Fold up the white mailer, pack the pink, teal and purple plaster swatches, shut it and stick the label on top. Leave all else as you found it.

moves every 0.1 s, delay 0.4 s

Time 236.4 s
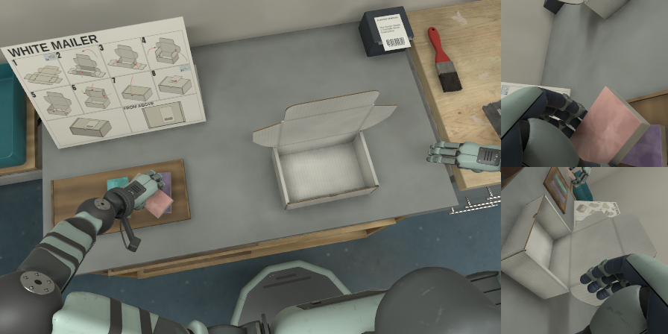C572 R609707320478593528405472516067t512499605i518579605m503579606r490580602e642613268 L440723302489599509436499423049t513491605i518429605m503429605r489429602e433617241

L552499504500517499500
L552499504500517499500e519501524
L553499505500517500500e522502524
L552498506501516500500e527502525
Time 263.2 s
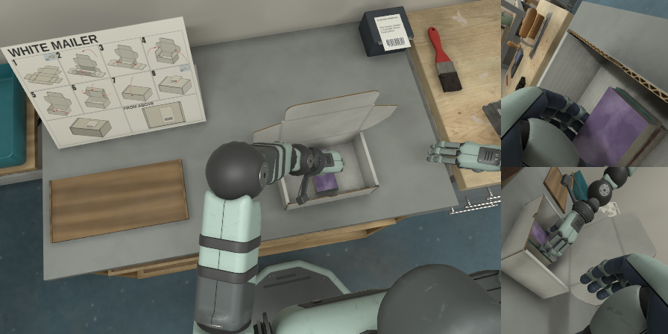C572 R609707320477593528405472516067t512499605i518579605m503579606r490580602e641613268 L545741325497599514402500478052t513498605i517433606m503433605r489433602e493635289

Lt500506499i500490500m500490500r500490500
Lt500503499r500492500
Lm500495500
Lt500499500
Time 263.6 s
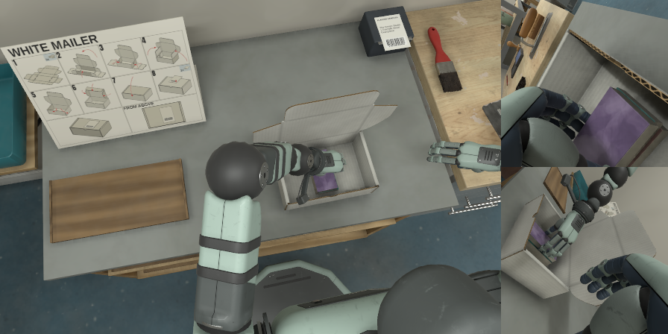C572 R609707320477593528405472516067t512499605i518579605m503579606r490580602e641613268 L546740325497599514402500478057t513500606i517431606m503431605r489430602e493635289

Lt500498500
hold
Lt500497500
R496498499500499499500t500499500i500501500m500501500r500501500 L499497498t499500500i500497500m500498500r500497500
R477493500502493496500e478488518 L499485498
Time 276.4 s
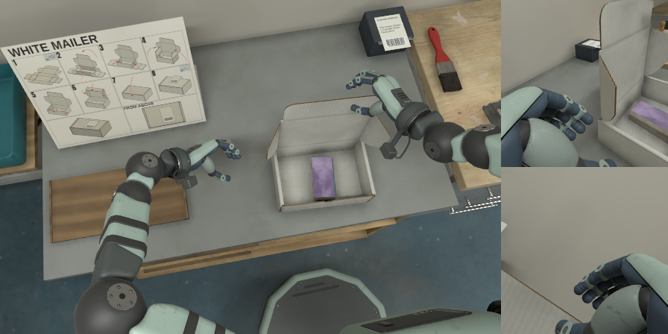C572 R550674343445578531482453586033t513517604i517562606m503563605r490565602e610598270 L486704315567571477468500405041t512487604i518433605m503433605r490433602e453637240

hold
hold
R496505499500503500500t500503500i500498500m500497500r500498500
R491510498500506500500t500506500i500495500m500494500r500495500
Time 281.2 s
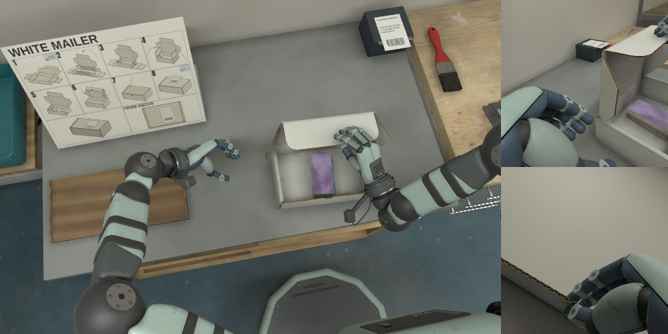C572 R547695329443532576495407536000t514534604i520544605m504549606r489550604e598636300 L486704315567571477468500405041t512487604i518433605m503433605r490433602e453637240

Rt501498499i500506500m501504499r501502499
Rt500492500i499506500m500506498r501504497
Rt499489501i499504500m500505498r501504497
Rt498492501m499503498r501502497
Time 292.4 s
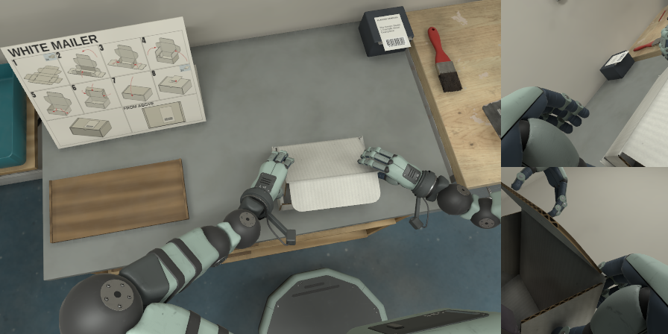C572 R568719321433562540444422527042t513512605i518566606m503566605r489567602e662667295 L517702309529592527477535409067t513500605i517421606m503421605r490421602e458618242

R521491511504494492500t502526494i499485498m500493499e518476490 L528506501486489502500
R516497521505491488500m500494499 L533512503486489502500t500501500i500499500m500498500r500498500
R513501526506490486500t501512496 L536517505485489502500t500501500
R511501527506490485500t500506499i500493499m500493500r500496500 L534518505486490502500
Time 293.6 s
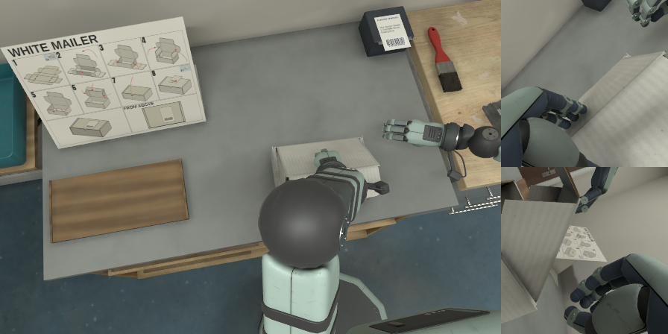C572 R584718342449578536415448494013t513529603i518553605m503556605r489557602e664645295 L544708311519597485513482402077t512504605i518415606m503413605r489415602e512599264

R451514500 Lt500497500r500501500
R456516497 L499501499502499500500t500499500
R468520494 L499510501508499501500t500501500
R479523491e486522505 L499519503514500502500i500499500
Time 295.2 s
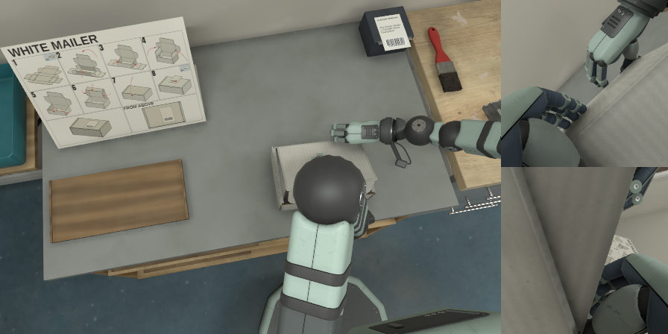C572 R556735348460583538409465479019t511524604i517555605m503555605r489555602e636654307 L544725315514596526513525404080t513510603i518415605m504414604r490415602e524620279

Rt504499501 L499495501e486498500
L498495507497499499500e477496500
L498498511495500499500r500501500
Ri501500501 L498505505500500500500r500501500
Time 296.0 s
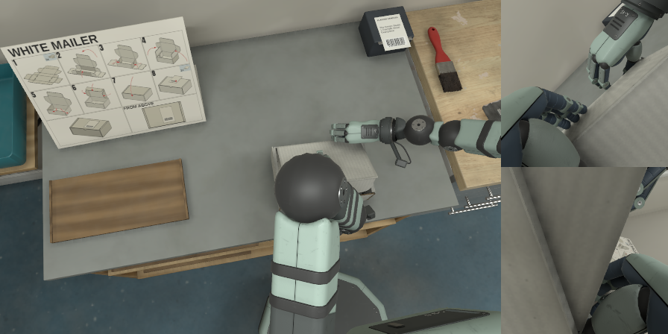C572 R556735348460584538408465479020t512523605i517555605m503555605r489555602e636654307 L543724317514596522513521403080t513510603i518415606m503415605r490415602e517619279

Ri501499499 L499501499r500502501
Rt503501500 L499501499499500500500t500496501m500502500r500501500
L499499499493499500500t500499500m500501500
L499497498486499499500t500501500m500500501r500499500
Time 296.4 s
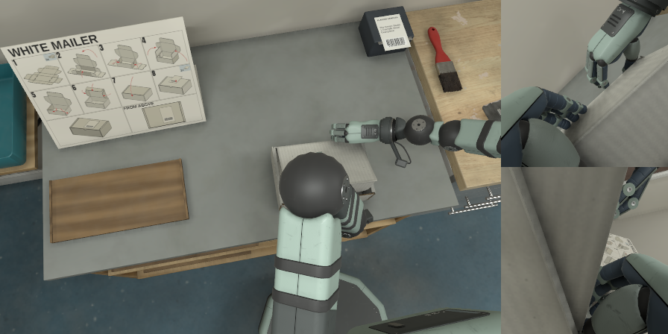C572 R556735348460584538409465479020t513523605i518556606m503555605r489555602e636654307 L543726317514595529513527405080t513509603i518415606m503415605r489415602e519623281

L500496497483500498500i500499500m500500501
R500501496i500499500 L500496496483500497500t500499500i500501500r500501500
R501490498 L500497495482500497500i499500500r500501500
R504477501500500500500 L500498495482500497500t500501500i500499500m499502501r500499500
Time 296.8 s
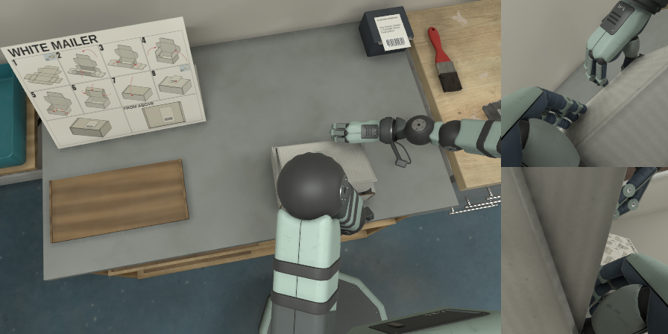C572 R556735348460583538409465479019t513523605i518555605m503555605r489555602e636654307 L543726317514597522514520403080t513510603i518415606m503413605r490415601e519622280

R511469502500504503500t500500499 L500499494482500498500t500504499m499501500r500497500
R519471500500508505500t498500500i500501500 L500500494482500498500m499502501r500496500
R526477496501512507500 L501504494485500498500m499505501r500498500
R530483493501515509500t498500500 L500508494489501498500m499507502
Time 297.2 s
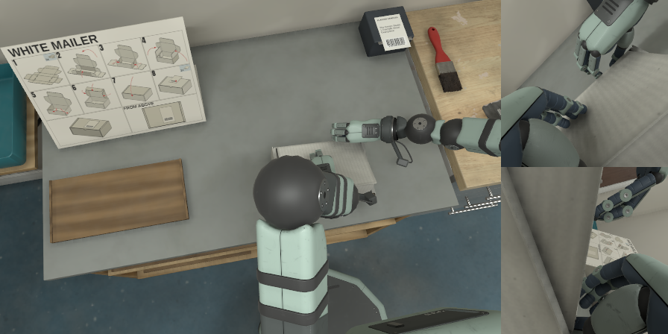C572 R557732348460584537408466479019t515524605i518555605m503555605r489555602e637653307 L543724316518598499514496401080t513510603i517415606m503409605r490413601e511614276

R531485491500515510500 L500510494m499509502
R531486491501515510500 L500510494m499508502r500501500
R531487491501516510500 L499508496m499507502
R530488491500516509500e531511478 L499502497t500492502i500501500m501505501r500504501
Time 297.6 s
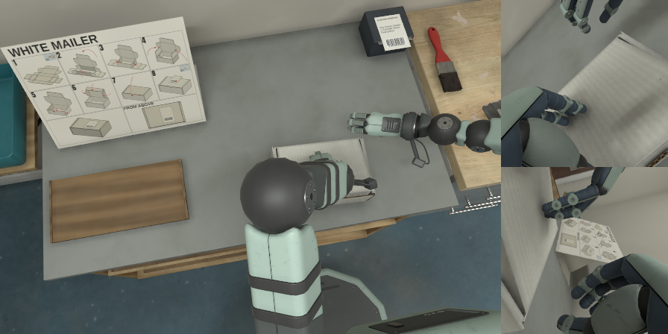C572 R566721348459580543410458492019t514523605i518555605m503555605r489555602e647645304 L544724314521595478513475404080t513514602i518414605m503405604r489409601e507613275

R528489492500515509500 L498491496498500500500m501502501r500505501
R527491492501515510500 L497479498498501500500t500488503i500501500m501503500
R527493491501516510500 L494477502501507500500t500487503i500502500m500503500
R526494491500516509500 L491483504504513499500t500498500i500496499m500501500r500502500
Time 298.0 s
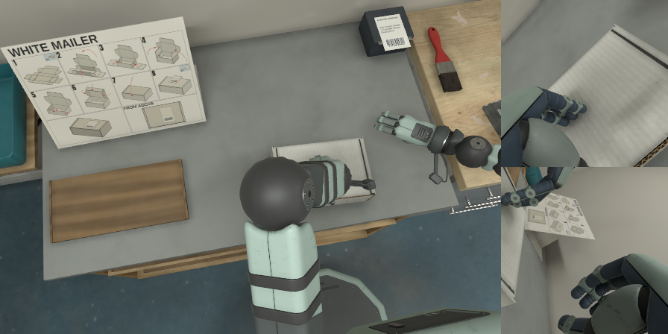C572 R580715345458573554418444513019t513524604i518555605m503555605r489555602e663646296 L544726313521595476513473405080t513513602i518414605m502411605r490410601e507616276

R525495492500515509500 L489490505505516499500i500498498m500504500r500503500
R524497493501515510500t500499500m500501500r500501500 L488495506505517500500t500503499i500497498m500505500r500504500
R523498493501516510500 L488497506504517500500t500499500i500501499r500504500
R523499492501516509500t500498500i499502500m500502500r500502500 L488498506505517500500t500496500i500504500m500505500r500505500
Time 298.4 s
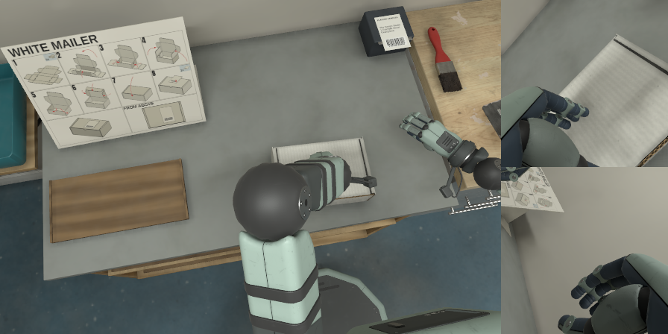C572 R593711342462567563433433531019t513524604i518555605m503555605r489555602e675652286 L543719313519595475506473404069t513500606i517420607m503415605r490415602e505611272

R523500492501515509500t500495500i499505500m500505500r500505500 L488498505505517500500t500496500i500505500m500505500r500505500
R523500492501516510500t500498500i500502500m500501500r500502500e503519493 L489497504505517500500t500496500i500505500m500505500r500505500
R522500493500516510500t500496500i500504500m500503500r500504500e502523490 L489497505505517499500t500496500i500504500m500505500r500505500
R521500493500515509500t500499500i500501500m500501500r500501500e503524486 L489498504504517499500t500496500i500505500m500505500r500505500
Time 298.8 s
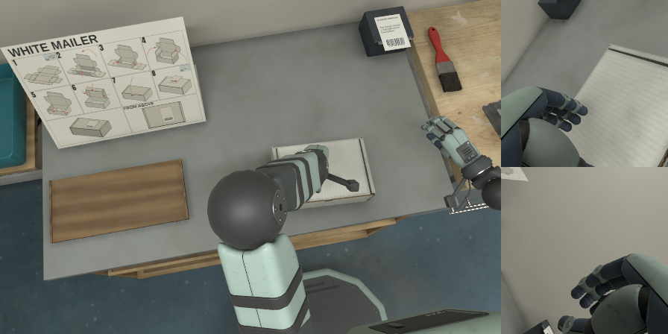C572 R604710340469562572453424545020t513523604i518555605m503556605r489556602e679658281 L537716316513597477481480404070t513502605i517418605m503419605r490419602e498610270

R518500493501513508500t500495500i500504500m500505500r500504500e505525481 L490498504504515500500t500496500i500505500m500505500r500505500
R517500494501512507500t500493500i500507500m500507500r500507500e505525477 L491498504504513500500t500496500i500505500
R515500495501510506500t500490500i500510500m500510500r500510500e504521478 L491498503504512500500t500496500i500505500m500504500r500504500
R508499496500506503500t500489500i500511500m500511500r500511500e502512487 L490498503504514500500t500496500i500505500m500504500r500504500
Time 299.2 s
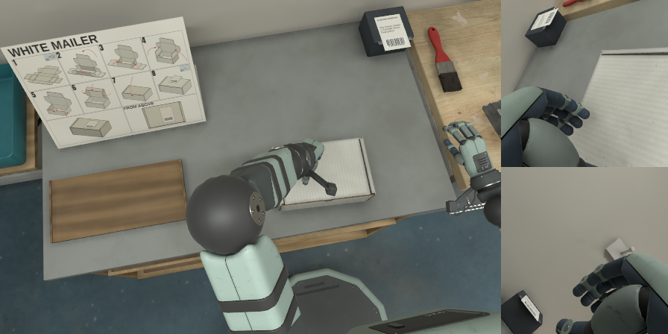C572 R615710338477558578477419553027t513519604i518560605m503559605r489560602e680666277 L533716319507598482456487411059t513497605i517424605m503426605r490426602e491611269

Rt500488500i500511500m500511500r500511500 L489498504504516500500t500496500i500505500m500505500r500505500
Rt500489500i500510500m500510500r500510500 L488498505505517500500t500496500i500504500m500505500r500504500
R499500500t500493500i500506500 L488498506505517499500t500496500i500505500m500505500r500505500
L488498505505517499500t500496500i500505500m500505500r500505500
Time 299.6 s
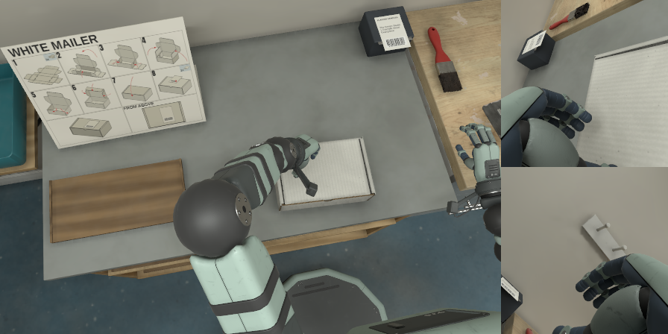C572 R622710336485555582494417555044t512512604i518568605m503568605r489568603e683676268 L528715321504599487438492422049t513492605i517431605m503431605r490431602e488613268

L488498504505517500500t500496500i500505500m500505500r500505500
R499499498 L489497504505517500500t500496500i500505500m500505500r500505500
L490497504504515500500t500495500
L494498502502509500500t500495500
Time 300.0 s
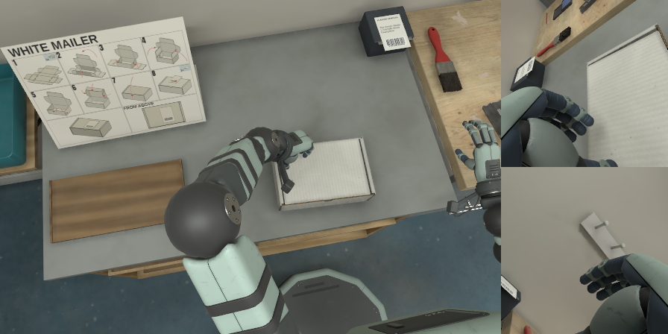C572 R622710336486556582494417555066t512500605i518579605m503579606r489579603e683677267 L523714324501600493420497440038t513488605i517436605m503437605r490436602e485615268

Lt500498500i500501500
Lt500493498i500504499m500502499
Lt499498500i501500500m499500500
Li500499500m500499500
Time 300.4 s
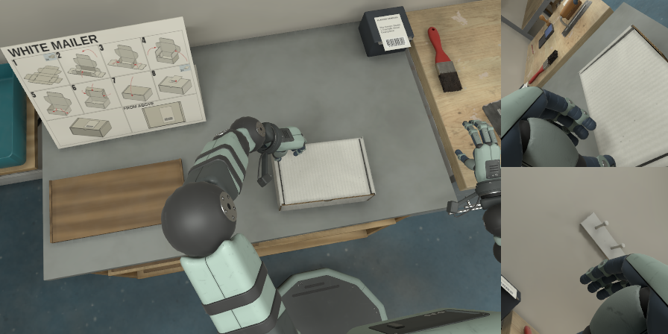C572 R622710336486556582494417555067t512499605i518579605m503580605r489580603e683677267 L519713326500600500408500461028t513483605i517442605m504442605r490442602e483617268

L499500499
R499499498 Li500499500
R498499497
Lm500501500
hold
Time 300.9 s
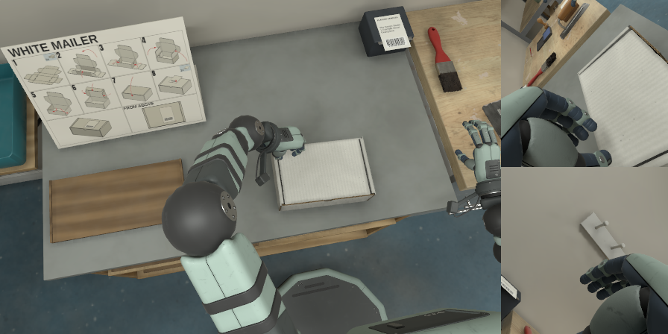C572 R622710336486556582494417555067t512499605i518579605m503580605r489580603e683677267 L519713326500600500408500461024t512479605i518443605m503442605r490442602e483618269

hold
B500499501
B501495510
R500499499 B502488525
B504480541
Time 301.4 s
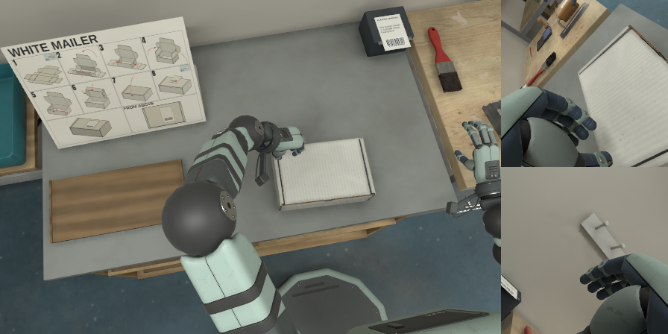C572 R622710335486556582494417555067t512499605i518579605m503580605r489580603e683678267 L519713326500600500408500461024t512479605i518442605m503442605r490442602e483618269

B505473554
B506469562
B506468566
B507469565
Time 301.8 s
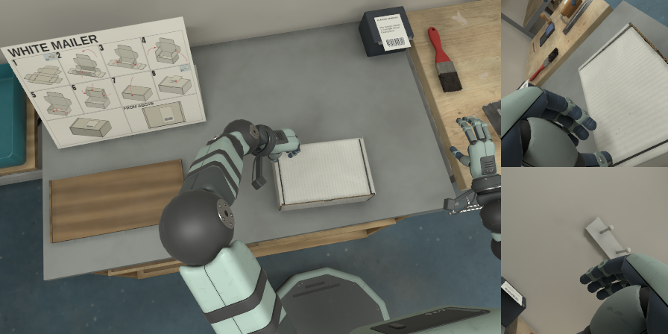C572 R618710339481555581491417555067t512499605i518579605m503580605r489580603e683677271 L515713325500600500410500457024t512479605i518442605m503443605r490442602e483618266

B506471560
B505476550
B503483536
B502490520
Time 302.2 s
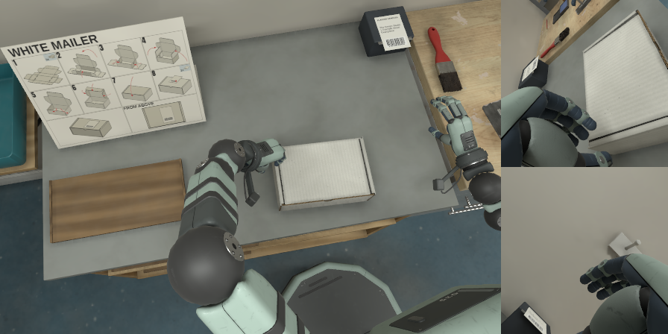C572 R605710352466556576481417552067t512499605i518579605m503580605r489580603e681677296 L507713318500600500420500440024t512479605i518442605m503443605r490442602e486618255

hold
hold
hold
hold
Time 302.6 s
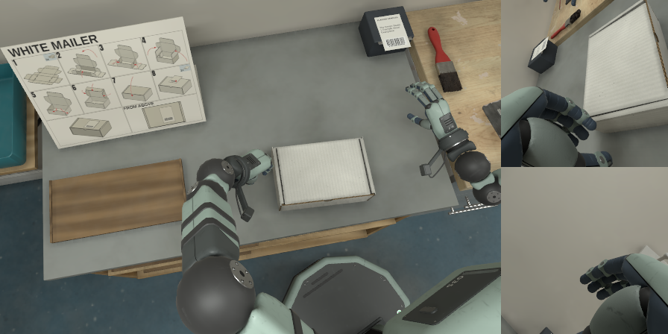C572 R594710359456556570474417549067t512499605i518579605m503580605r489580603e676678317 L501714312500600500429500430024t512479605i518442605m503443605r490442602e489618245

hold
R507505517e505495498
R512509534e507490498
R515511540
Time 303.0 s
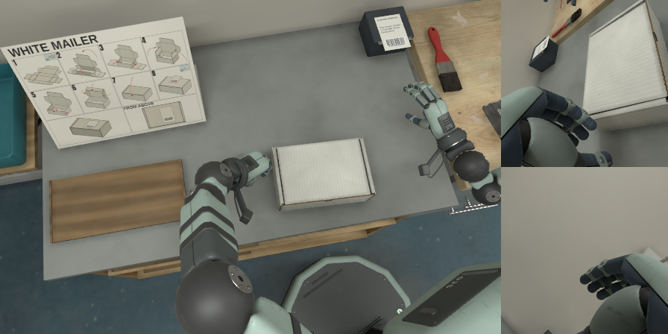C572 R593710359456556570474417549067t512499605i518579605m503580605r489580603e675678318 L500713311500600500429500429024t512479605i518442605m503443605r490442602e489618245

R514511539500499500500
R514510539
R514510539
R512512537500500501500
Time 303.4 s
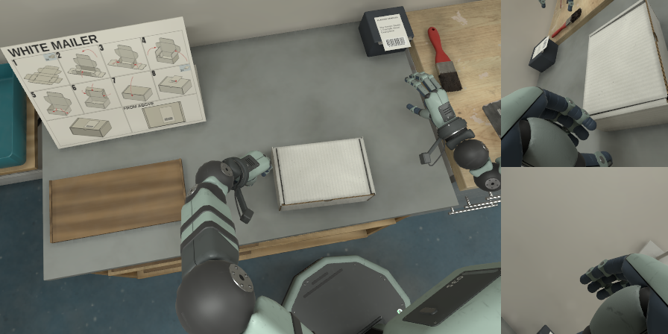C572 R596713369456556570474417549067t512499605i518579605m503580605r489580603e677675318 L501713312500600500429500429024t512479605i518442605m503443605r490442602e489618245

R509514535
R504517529
R500518522
R499511511
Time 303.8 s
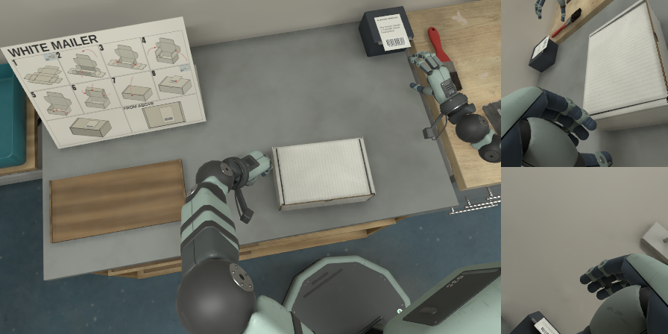C572 R602718387455556570473417549067t512499605i518579605m503580605r489580603e677673319 L501713312500600500429500429024t512479605i518442605m503443605r490442602e490618245

hold
R500499498
hold
hold
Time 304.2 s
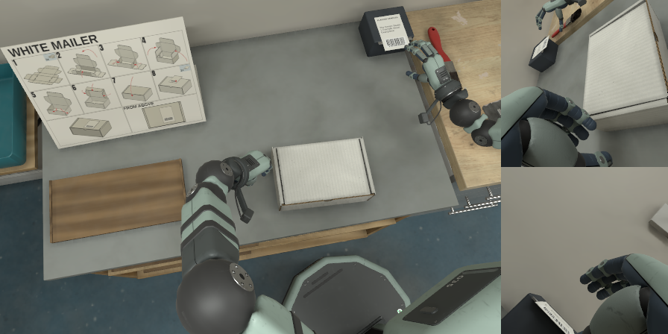C572 R604726400455555570474417549067t512499605i518579605m503580605r489580603e670678322 L501714312500600500429500429024t512479605i518442605m503443605r490442602e490618245

Rt500499500i499502500m500495499r500499500
Rt500496500i498505500m500477492r500484497
Rt500493499i496508499m501464477r501463484
Rt500492499i496507499m502465466r502457464
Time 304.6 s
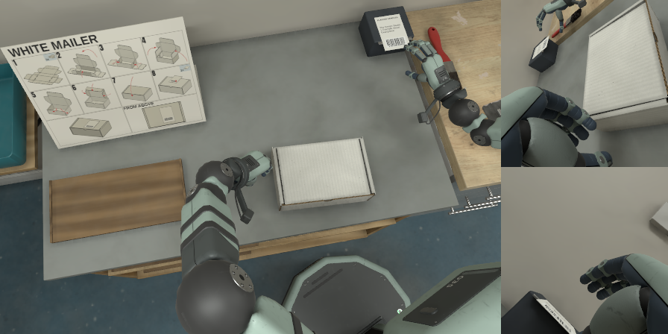C572 R604726400455555570474417549067t512499605i518579605m503580605r489580603e669679322 L501713312500600500429500429024t512479605i518442605m503443605r490442602e489618245

Ri497505499m502479466r502471460
Rm501492479
hold
Rm500500497r500500495
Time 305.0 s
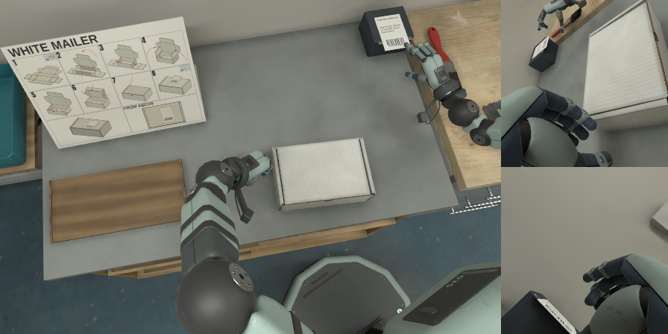C572 R603726400455556570474417549061t512494604i515586605m504550591r490553594e669679322 L501714312500600500429500429024t512479605i518442605m503443605r490442602e489618245

Rt501502501i500498501r500501496
R499500501
R499501504t500501500i500496501
R498502505t500503501i500497501
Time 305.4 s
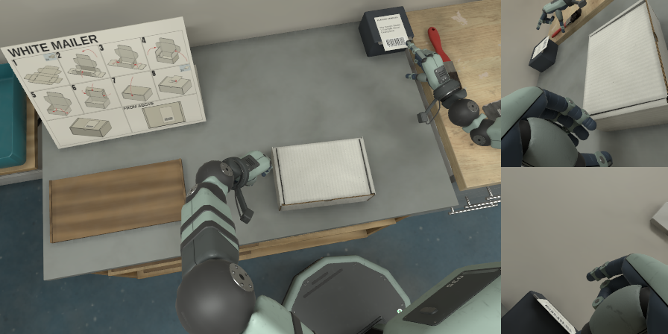C572 R604726400455556570474417549060t512490603i513589604m505536564r491533559e669679322 L501713312500600500429500429024t512479605i518442605m503443605r490442602e489618245

R498502504499499500500t500507502i500495502m500500499r500500499
R498501504t500501500i500497500
R499501504t500502500i500496500
R499502504t500502499i500499499
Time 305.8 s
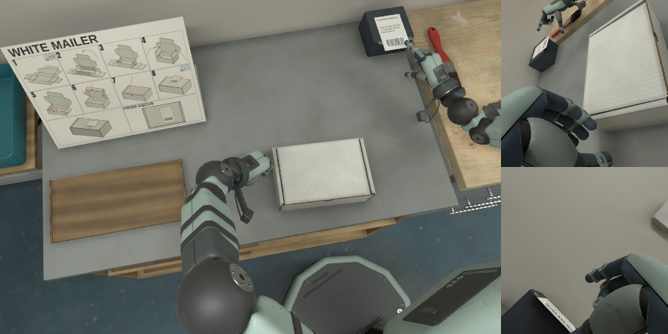C572 R603727402455556570474417549057t513491604i513586605m505537563r491534556e668680322 L501713312500600500429500429024t512479605i518442605m503443605r490442602e489618245

R499502505499501499500t500504500i500501499m500500501r500500501
R498502505t500504500i500503499
R498502506t500504500i500503498
R498503509t500501500i500505499
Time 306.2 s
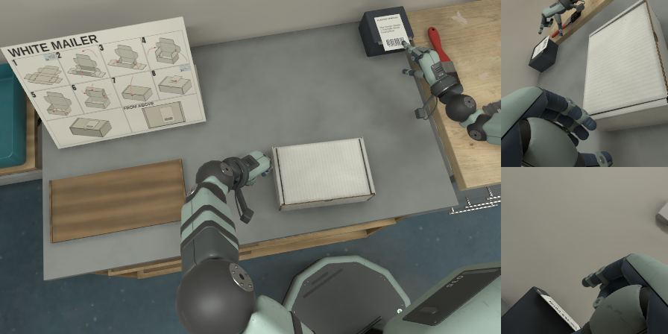C572 R603728404454556569474417550050t513495605i513579607m505537562r491534555e667680323 L501713312500600500429500429024t512479605i518442605m503443605r490442602e489618245

R497503511499500500500t500506501i500501500m500500499r500500499
R497503510t500501500i500506498m500500499
R498501507t500503500i500501499
R499500504i500498499
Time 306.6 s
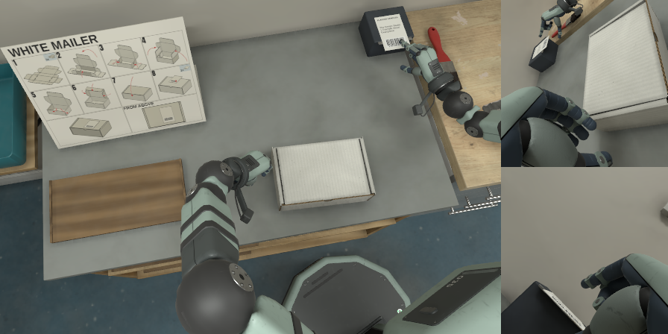C572 R602730408455557569473418551044t513500605i513577607m505537563r491534556e664682324 L501713312500600500429500429024t512479605i518442605m503443605r490442602e489618245

R499499503t500503500i500494499m500500501r500500501
R499499503
R499500503t500503500
R499500503t499502500i499497499
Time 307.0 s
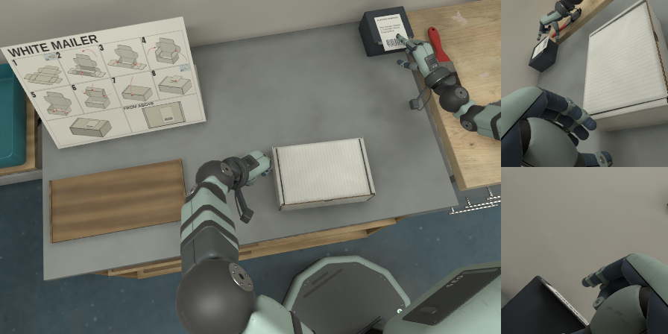C572 R601732412455558568473419552042t513503605i513579607m505537562r491534555e661684325 L501714312500600500429500429024t512479605i518442605m503443605r490442602e489618245

R499499502t499502500i499498500
R499499502t500502500i500497500
R499499502t500502500i500497500
R499499501t500503500
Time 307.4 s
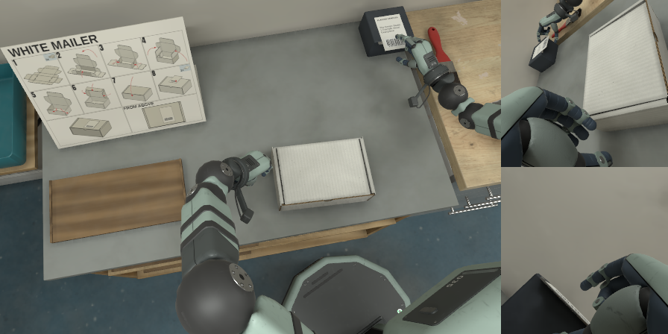C572 R601732414455558568473419552036t513506605i513573606m505537563r491534556e659685325 L501713312500600500429500429024t512479605i518442605m503443605r490442602e489618245

Rt500503500i500496500
Rt500503500
Rt500501500
Rt500509499i501490499m500500498r500500498
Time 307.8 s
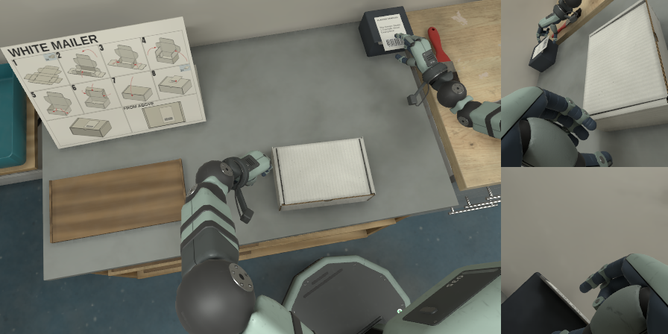C572 R600732416455558568473419552032t513508605i512569606m505537563r491534556e657685326 L501713312500600500429500429024t512479605i518442605m503443605r490442602e489618245

Rt500502500i500497500m500500499r500499500
Rt500504500i500495500
Rt500504500i500495500m500500501r500500501
Ri500494500
Rt500505500i500494500
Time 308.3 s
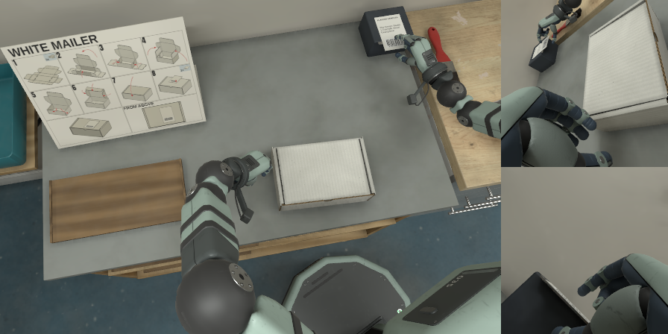C572 R600732416455558568473419552022t513514605i513562605m505537562r491534555e657686326 L501713312500600500429500429024t512479605i518442605m503443605r490442602e489618245

Rt500505500i500494500
Ri500494500
Rt500505500i501494500
Rt500505500i501494500
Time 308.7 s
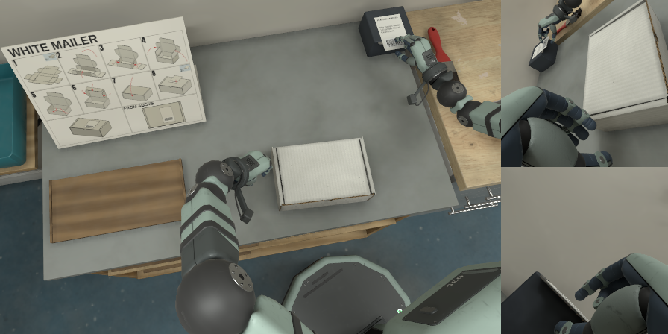C572 R600732416455558568473419552016t513518605i513557606m505537562r491534556e657686326 L501713312500600500429500429024t512479605i518442605m503443605r490442602e489618245

Rt500505500i501494500
Rt499505500i500494500
Rt500505500i500499500
Rt500505500i500500499
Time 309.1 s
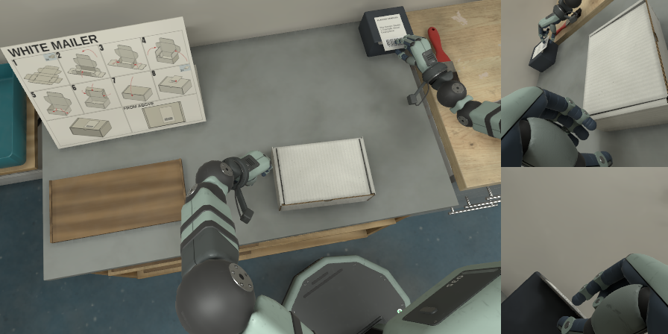C572 R600732416455558568473419552007t513523605i513550606m505537562r491534556e657686326 L501713312500600500429500429024t512479605i518442605m503443605r490442602e489618245

Rt500506500i500500499
Rt500506500
Rt500503499i500496499
Rt501509496i502487496m500500498r500500498
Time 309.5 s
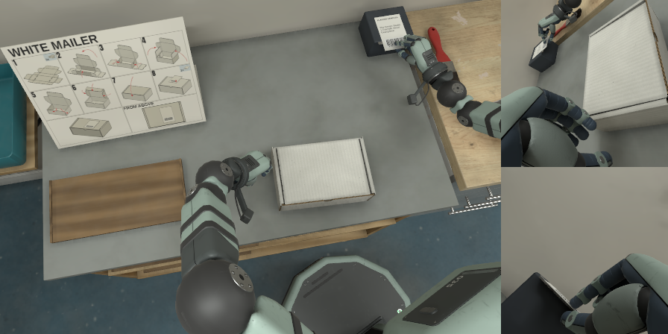C572 R600732416455558568473419552000t513529605i514547606m505537562r491534556e657685326 L501713312500600500429500429024t512479605i518442605m503443605r490442602e489618245

Rt502516492i504480491m500500497
Rt502519491i504478489r500500497
R500500497t502517492m500500497
R500496493i504480490r500500498
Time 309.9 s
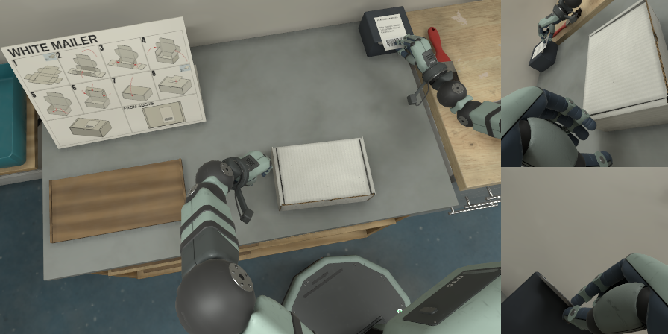C572 R600732416455558568473419552000t513533605i513548606m505537562r491534556e657686326 L501713312500600500429500429024t512479605i518442605m503443605r490442602e489618245

R501490488m500500497r500500498
R502485482t502515493i504480490r500500498
R504480480 L500498496
R503476482499499500500m500500498r500500498
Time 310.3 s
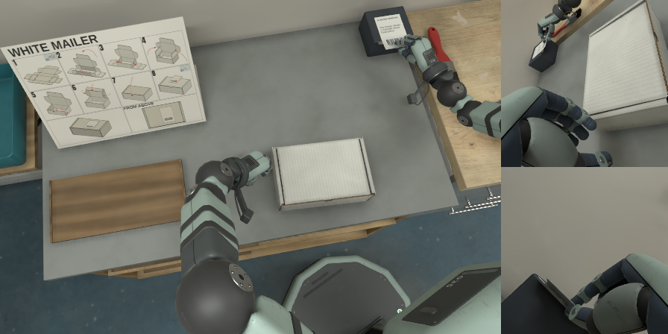C572 R600731416455558569474418552000t513536603i514545605m505537559r491534553e657685326 L501714312500600500429500429024t512479605i518442605m503443605r490442602e489618245

R502472485498499499500e523479494
R502467486497500499500
R501461485497500500500m500500498r500501498
R494462479497498501500
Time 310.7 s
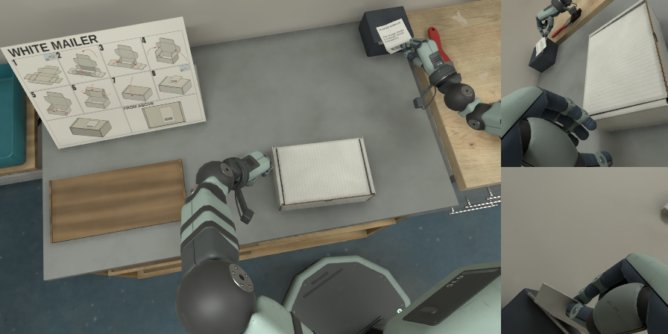C572 R602725409455558568473419552000t513537603i514544605m505537556r491534551e665679325 L501713311500600500429500429024t512479605i518442605m503443605r490442602e489618245

R485469471496496502500
R475481466496495504500
R467493463497494505500m500501499r500501499
R463499462498493505500
